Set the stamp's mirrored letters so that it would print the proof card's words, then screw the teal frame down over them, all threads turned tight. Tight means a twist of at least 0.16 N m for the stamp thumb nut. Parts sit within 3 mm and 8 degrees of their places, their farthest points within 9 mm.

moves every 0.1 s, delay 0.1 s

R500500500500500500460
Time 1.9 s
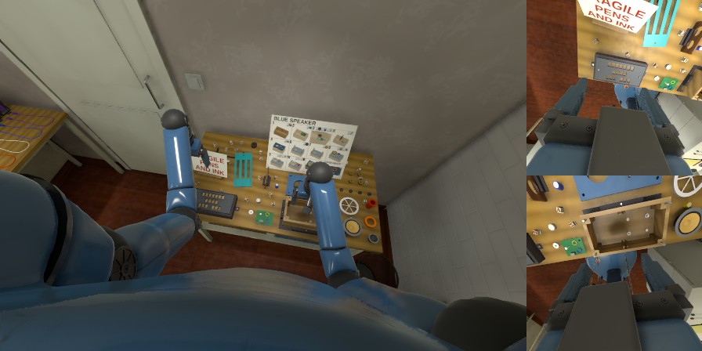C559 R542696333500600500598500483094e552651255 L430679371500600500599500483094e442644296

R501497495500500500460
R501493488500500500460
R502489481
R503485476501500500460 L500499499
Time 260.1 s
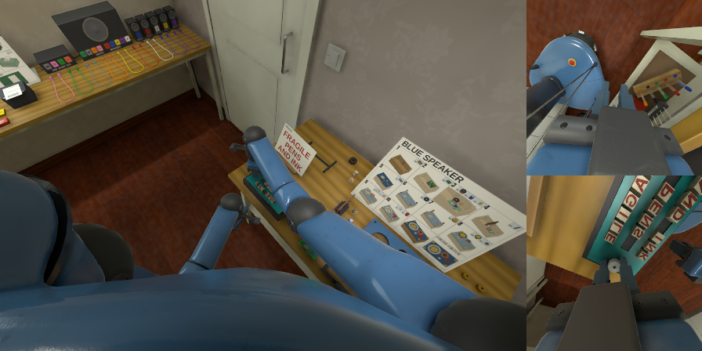C559 R492693367500600500462500407022e527626295 L472726322500600500551500586020e445653247

R500499499500554500510
R500499499500533500507
R500499500500511500500
hold
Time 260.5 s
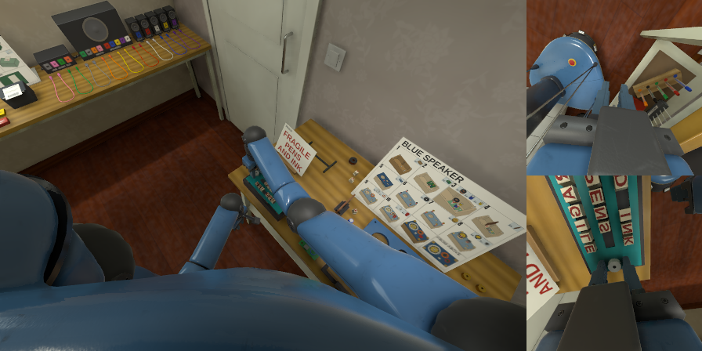C559 R492693367500600500421500438032e527627295 L472726322500600500551500586020e445653247

hold
hold
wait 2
R500500499
R500500499500496500500
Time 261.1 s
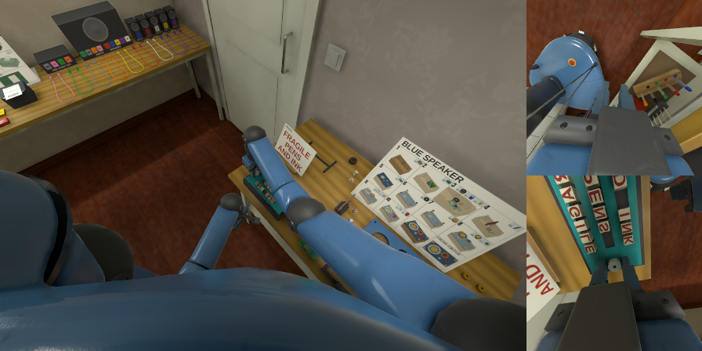C559 R492693367500600500421500438029e527626295 L472726322500600500551500586020e445653248

R500500500500476500500
R500500500500454500500
R500500500500444500500
R500500499500442500500
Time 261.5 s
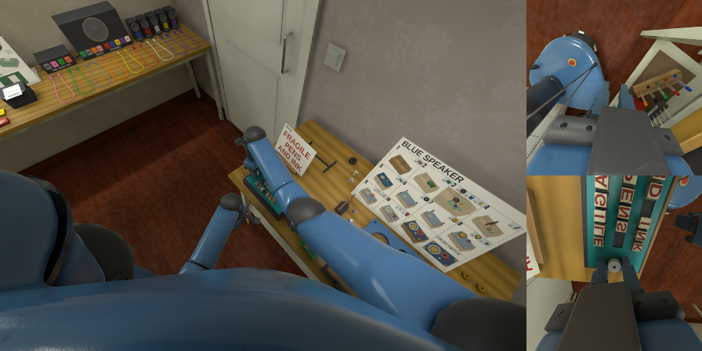C559 R492693367500600500458500409029e527626295 L472726322500600500551500586020e445653248

R500499499500441500500
R500499500500441500500
R500500500500442500500
R500500500500442500500
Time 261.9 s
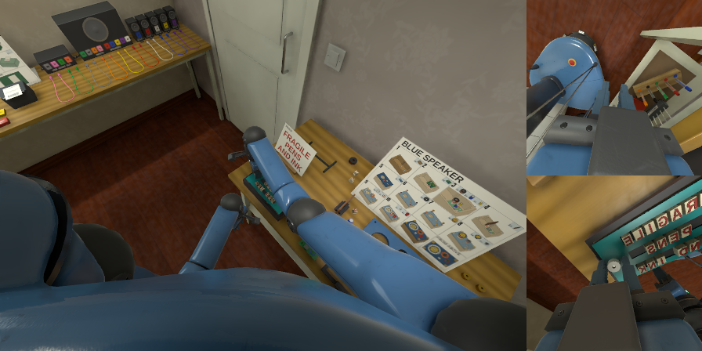C559 R492693367500600500555500416029e527627295 L472726322500600500551500586020e445653248

R500500500500442500500
R500499500500442500500
R500499500500442500500
R500500500500442500500
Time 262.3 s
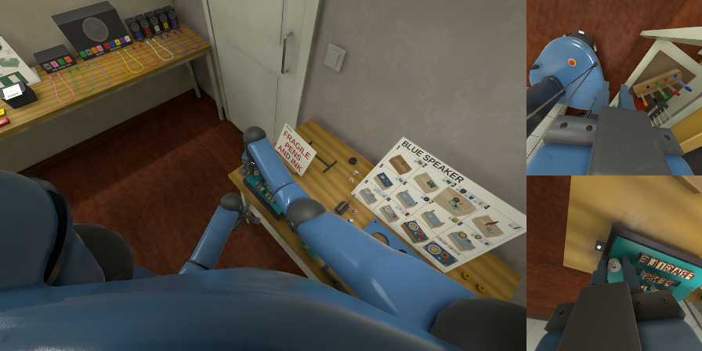C559 R492693367500600500600500490029e527627295 L472726322500600500551500586020e445653248

R500500500500442500500
R500499500500442499500
R500499500500441499500
R500500500500442500500
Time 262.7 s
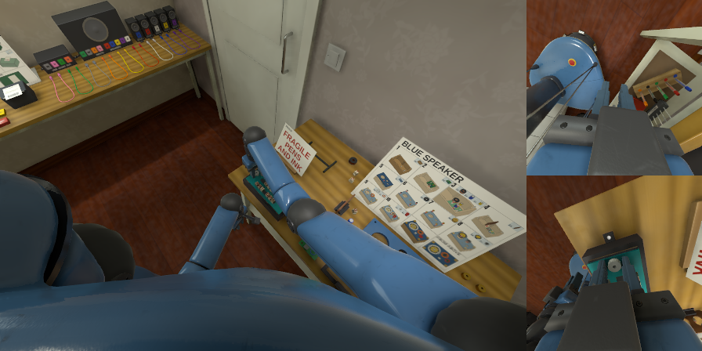C559 R492693367500600500570499572029e527627295 L472726322500600500551500586020e445653248

R500500500500442500500
R500500500500442500500
R500499500500442500500
R500499500500442500500
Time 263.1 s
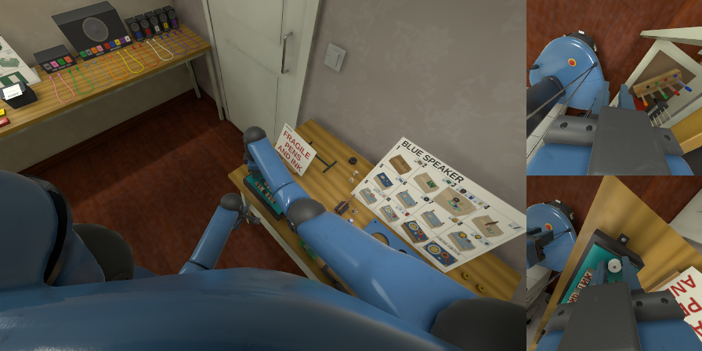C559 R492693367500600500499500600029e527627295 L472726322500600500551500586020e445653248

R500500499500442499500
R500500499500442499500
R500500500500442500500
R500500500500442500488
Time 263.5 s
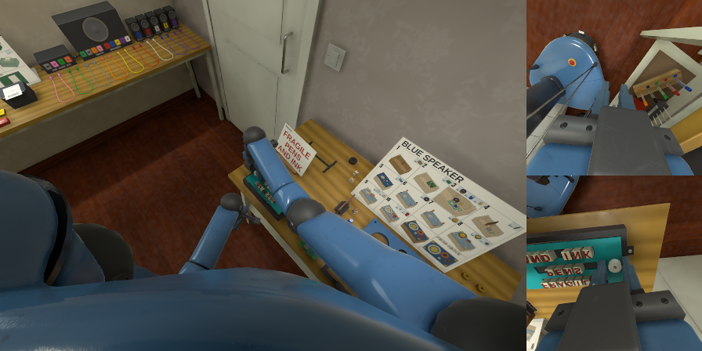C559 R492693367500600500421500562029e527627295 L472726322500600500551500586020e445653248

R500500500500442500500
R500499500500445500500
R500499500500466500500
R500500500500493500500
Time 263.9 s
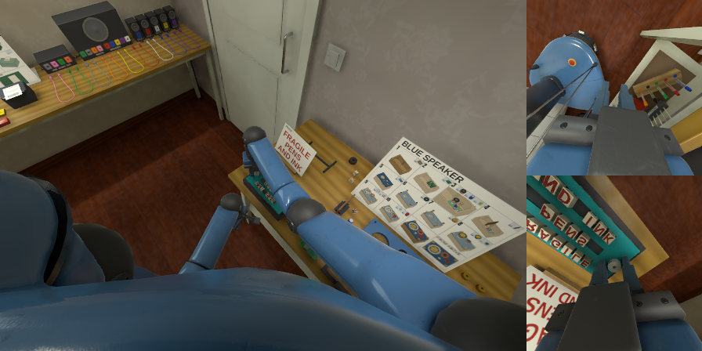C559 R492693367500600500401500485023e527627295 L472726322500600500551500586020e445653248

R500500499500523500500
R500500499500547500500
R500500500500557500500
R500500500500558500500
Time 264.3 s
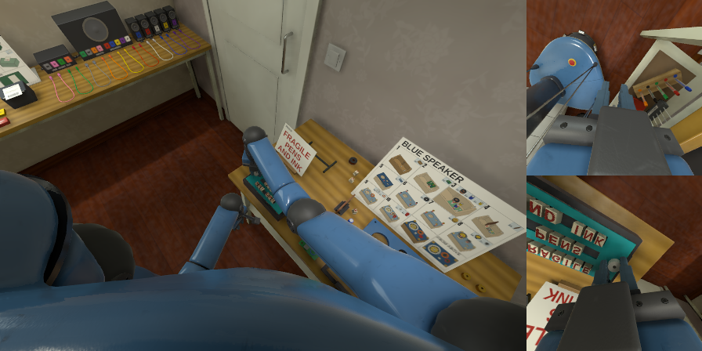C559 R492693367500600500404500529022e527627295 L472726322500600500551500586020e445653247

R500500500500558500500
R500500500500558500500
R500500500500558500500
R500500500500558500500
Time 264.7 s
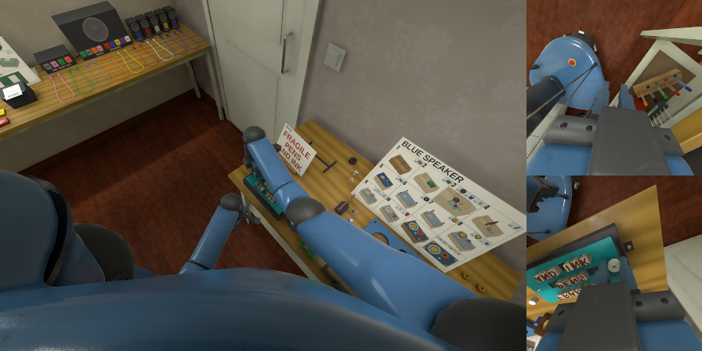C559 R492693367501600500462500593022e527626295 L472726322500600500551500586020e445653248

R500500500500558500500
R500500500501559500500
R500500499501559500500
R500500499501558500500
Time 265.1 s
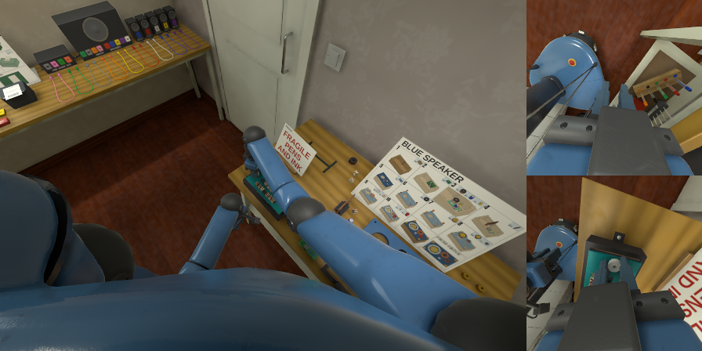C559 R492693367500600500559500581022e527626295 L472726322500600500551500586020e445653247

R500500499500558500500
R500500499500558500500
R500500499500558500500
R500500499500558500500
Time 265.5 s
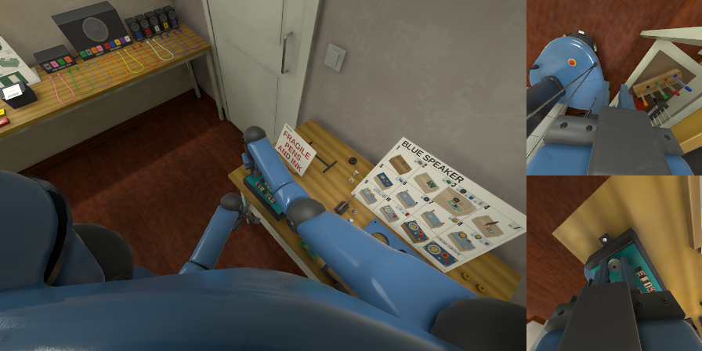C559 R492693367500600500599500516022e527626295 L472726322500600500551500586020e445653247

R500500499500558500500
R500500499500559500500
R500500499500558500500
R500500499500558500500
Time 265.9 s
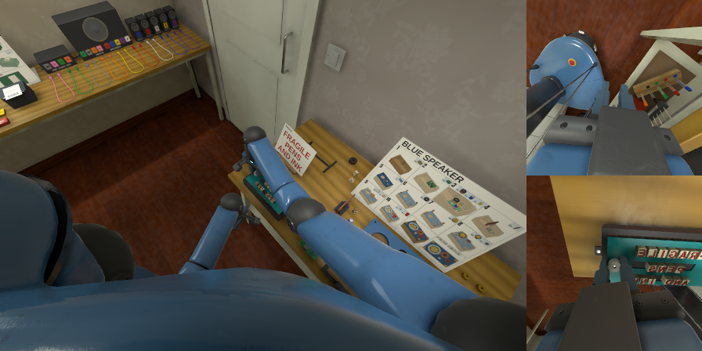C559 R492693367500600500567500426022e527627295 L472726322500600500551500586020e445653247

R500500499500558500500
R500500499500558500500
R500500499500559500500
R500500500500558500500
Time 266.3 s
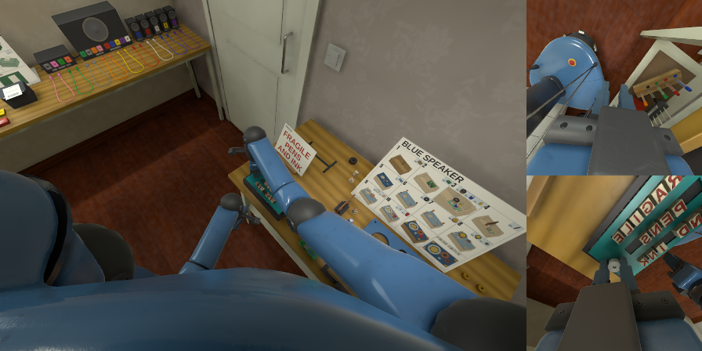C559 R492693367500600500483500401022e527627295 L472726322500600500551500586020e445653247

R500500500500558500500
R500500500500554500510
R500500500500533500507
R500500500500512500500
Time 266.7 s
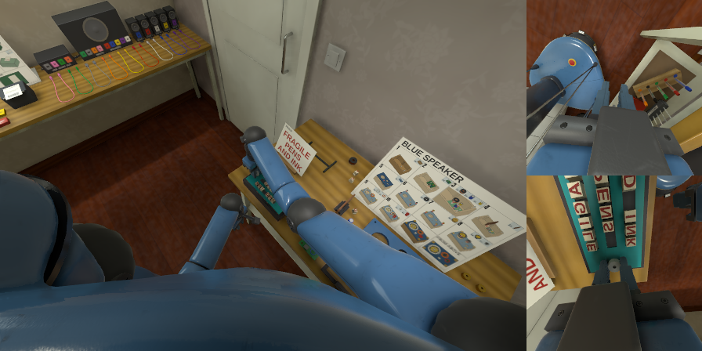C559 R492693367500600500424500435022e527626295 L472726322500600500551500586020e445653248

hold
hold
hold
hold
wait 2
